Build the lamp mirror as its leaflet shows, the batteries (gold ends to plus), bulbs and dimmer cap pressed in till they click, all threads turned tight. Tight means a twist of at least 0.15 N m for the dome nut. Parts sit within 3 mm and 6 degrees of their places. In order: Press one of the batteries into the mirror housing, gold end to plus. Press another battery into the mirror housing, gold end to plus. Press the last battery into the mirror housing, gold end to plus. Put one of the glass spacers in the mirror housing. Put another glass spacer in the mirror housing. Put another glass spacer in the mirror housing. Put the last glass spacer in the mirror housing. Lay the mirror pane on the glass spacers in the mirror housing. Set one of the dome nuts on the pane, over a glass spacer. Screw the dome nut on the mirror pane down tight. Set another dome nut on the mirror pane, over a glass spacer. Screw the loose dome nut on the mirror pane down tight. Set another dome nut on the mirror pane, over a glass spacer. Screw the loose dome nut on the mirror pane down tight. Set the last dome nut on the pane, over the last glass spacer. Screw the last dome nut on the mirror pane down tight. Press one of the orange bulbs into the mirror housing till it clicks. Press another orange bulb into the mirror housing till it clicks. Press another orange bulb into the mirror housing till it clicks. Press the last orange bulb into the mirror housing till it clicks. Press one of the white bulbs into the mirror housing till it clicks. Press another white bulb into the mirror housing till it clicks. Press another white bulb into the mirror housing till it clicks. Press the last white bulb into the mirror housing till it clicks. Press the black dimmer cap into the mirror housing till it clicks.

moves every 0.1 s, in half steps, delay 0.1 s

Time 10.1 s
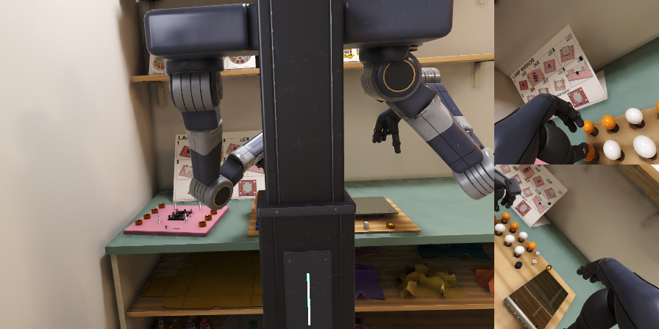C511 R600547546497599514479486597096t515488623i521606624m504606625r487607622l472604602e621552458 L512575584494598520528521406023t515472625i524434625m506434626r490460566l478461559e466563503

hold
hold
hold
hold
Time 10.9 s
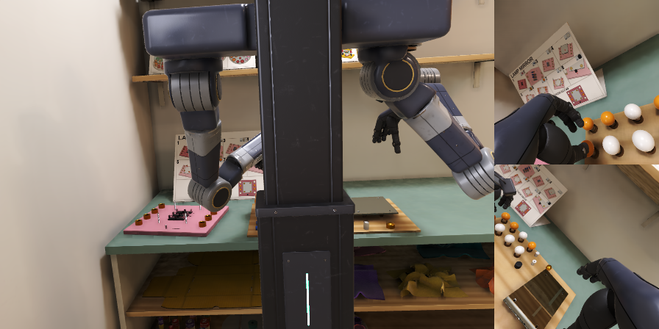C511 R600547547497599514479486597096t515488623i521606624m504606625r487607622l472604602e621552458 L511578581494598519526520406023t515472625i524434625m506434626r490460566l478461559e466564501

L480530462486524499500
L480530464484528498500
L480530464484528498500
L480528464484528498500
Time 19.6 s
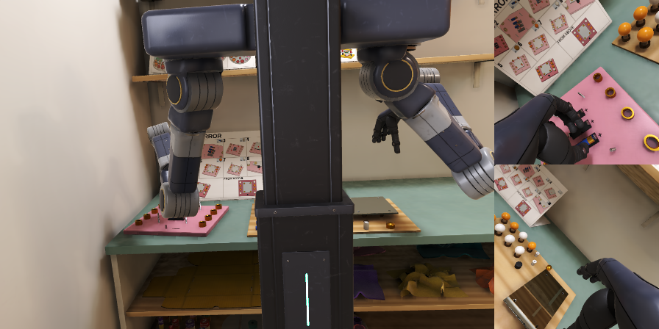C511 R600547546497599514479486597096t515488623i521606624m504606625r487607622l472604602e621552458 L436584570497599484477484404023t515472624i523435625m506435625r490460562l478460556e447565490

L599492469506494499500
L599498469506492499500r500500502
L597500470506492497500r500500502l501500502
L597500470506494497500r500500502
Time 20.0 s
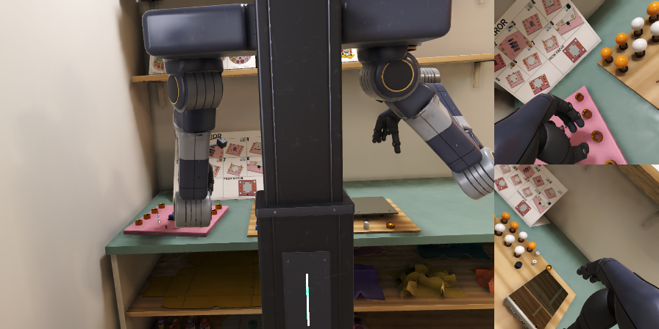C511 R600547546497599514479486597096t515488623i521606624m504606625r487607622l472604602e621551458 L458582564498599489482489402023t515472624i524434626m506435625r490460564l478460558e456569481

L599500469508494499500r500500502
L599500468508494499500
L597500468506494497500
L597502470506494497500
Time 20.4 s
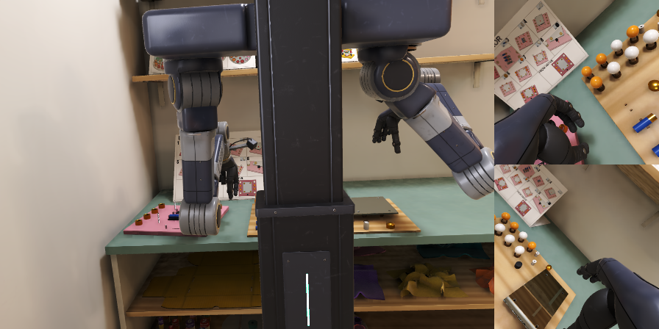C511 R600547546497599514479486597096t515488623i521606624m504606625r487607622l472604602e621551458 L483582557499600495487495401023t515472624i524434626m506435625r490460566l479461559e463571470

L596514472508494499500
L588528473508494499500
L558542480
L527548489502498498500
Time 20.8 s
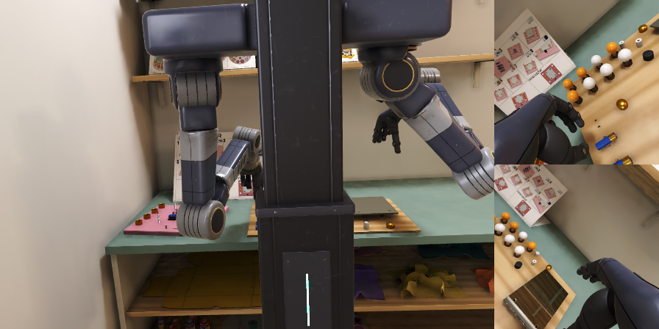C511 R600547546497599514479486597096t515488623i521606624m504606625r487607622l472604602e621551459 L500587552500600500491500400023t515472624i524434626m506435625r490460566l479461559e463571466

L508532495
hold
hold
hold
L498500498
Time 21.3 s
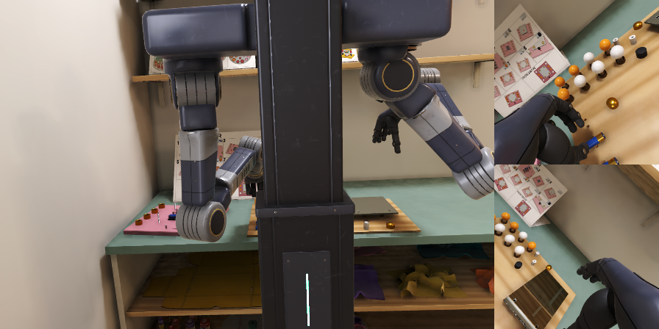C511 R600547546497599514479486597096t515488623i521606624m504606625r487607622l472604602e621551459 L502592551500600500492500400023t515472624i524434626m506435625r490460566l479461559e464570462

hold
L498510498
L496532498
L496546496
L498550496
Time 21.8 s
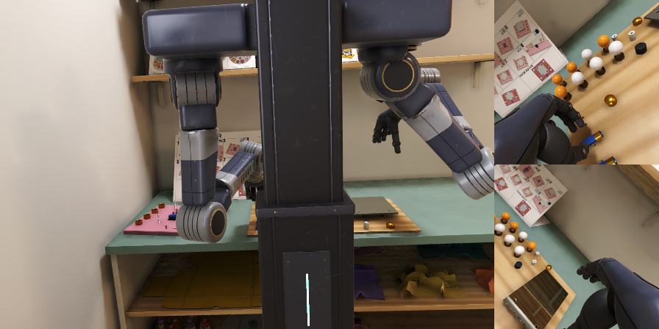C511 R600547546497599514479486597096t515488623i521606624m504606625r487607622l472604602e621552458 L502597551500600500492500400023t515472624i524434626m506435625r490460566l479461559e464570460

L498542498
L498530498
L498516498
L498506498
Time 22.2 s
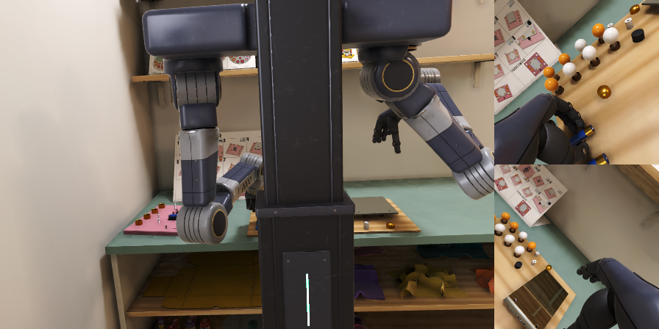C511 R600547546497599514479486597096t515488623i521606624m504606625r487607622l472604602e621551459 L502605551500600500492500400023t515472624i524434626m506435625r490460566l479461559e465570456

hold
Lt500496500i500505500m500503500
Lt500495500m500504500
Li500506500
Lt500494500i500506500m500504501
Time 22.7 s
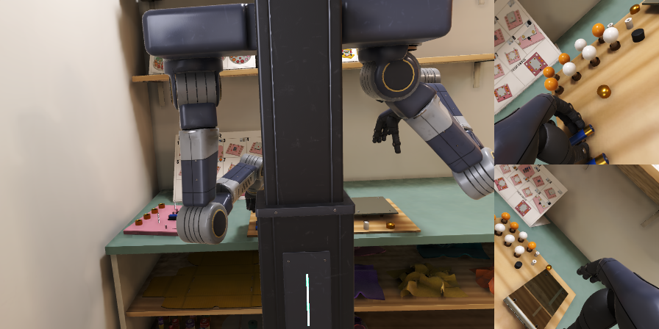C511 R600547546497599514479486597096t515488623i521606624m504606625r487607622l472604602e621551459 L502605551501600500492500400019t515472625i524438626m506438625r490460566l479461559e465570456

Lt500494500i500501500m500504501
Lt500494500m500505500
Lt500498499i500503499m500501499
Lt501489496i499509497m500505497r500500499l500500499
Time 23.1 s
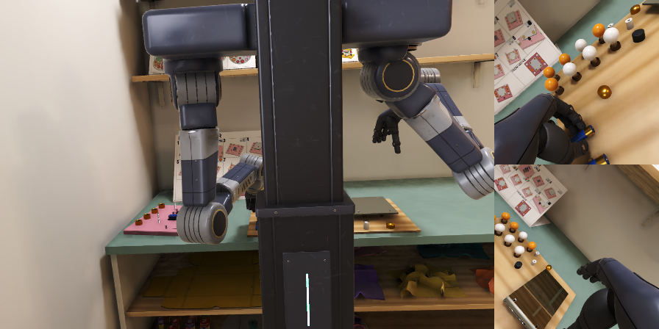C511 R600547546497599514479486597096t515488623i521606624m504606625r487607622l472604602e621551459 L502605551501600500492500400013t515468625i524439626m506440626r490460566l479461559e465570456

Lt502480492i498513496m500509495r500500497l500500497
Lt503474490i497515495m499513494
Li497514495r500500497
L498500496t502477491r500500497l501499498
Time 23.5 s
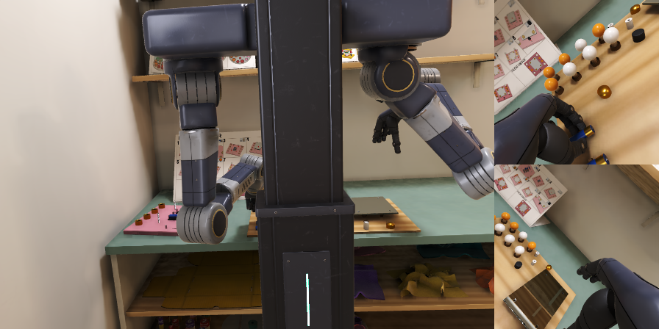C511 R600547546497599514479486597096t515488623i521606624m504606625r487607622l472604602e621551459 L502605551501600500492500400009t515465624i524442626m506441625r490460563l478460557e465570456

L498494496l501499498
L498484498r500500497l501499498
L496472498
L482458504500502500500m500511495r500499497l500500498
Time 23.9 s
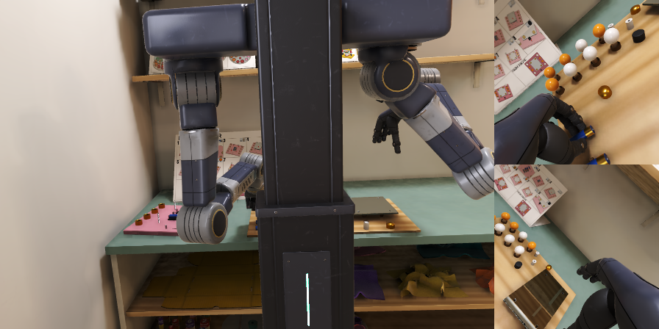C511 R600547547497599514479486597096t515488623i521606624m504606625r487607622l472604602e621552459 L502604551500600500492500400008t515465624i524442626m506442625r490460560l479460555e465570457

L465452512498502500500
L438462525494504501500
L415478535492506501500r500499498l500499498
L405490538492506501500
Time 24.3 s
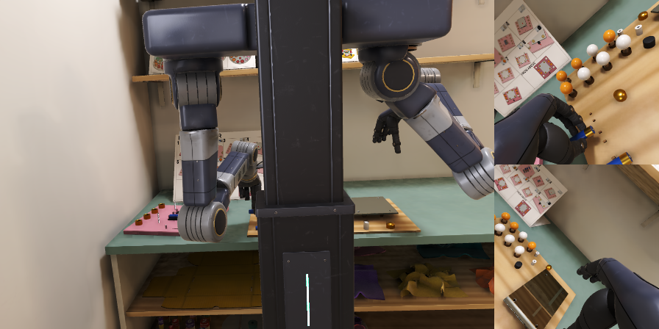C511 R600547546497599514479486597096t515488623i521606624m504606625r487607622l472604602e621551459 L494595554500600498490498401008t515465624i524443626m506442625r490459558l479459553e465570461

L403498538492506503500
L405500538492506503500t504476490r500499499
L405498538492504501500e472498555
L403498538492504501500
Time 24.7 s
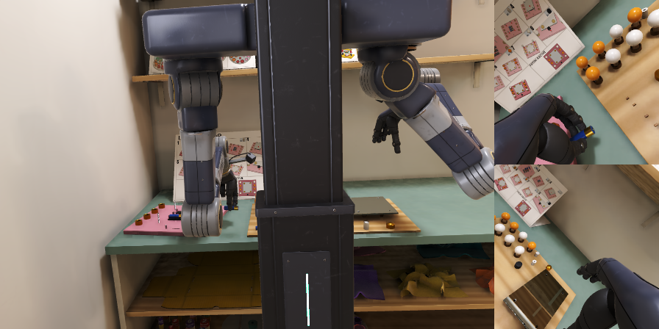C511 R600547546497599514479486597096t515488623i521606624m504606625r487607622l472604602e621552458 L474594563498600492485491401008t515465624i524443626m506442625r490458556l478458551e463571471

L403500538492506503500
L407500538492506501500
L405498536492506501500
L405498536492506503500
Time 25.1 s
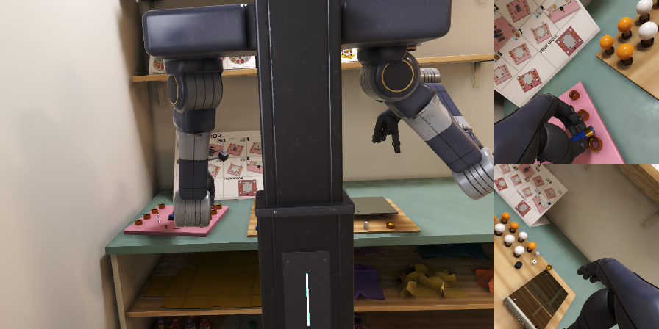C511 R600547546497599514479486597096t515488623i521606624m504606625r487607622l472604602e621552458 L450594572497599484481484403008t515465624i524442626m506442625r490458556l478458551e452568487

L409500536492506503500
L423500530
L442498522
L469498511
